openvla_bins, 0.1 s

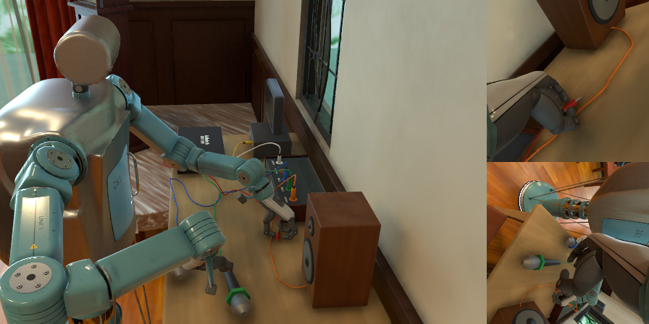R -52 233 1040, 56 40 73, -81 11 57, 10, tips 17 29 107, 18 65 107, 7 43 74. L 109 233 1438, -5 94 34, -96 -13 23, 9, tips 18 -30 106, 18 -63 108, 6 -43 74. Base. Camera 862, 1 -89 -46

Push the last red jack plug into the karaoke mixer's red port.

128 128 128 128 128 128 26 128 128 128 128 128 128 128 128 128 129 128 128 128 128 128 9 128 128 128 129 130 128 128 128 128 128 128 128
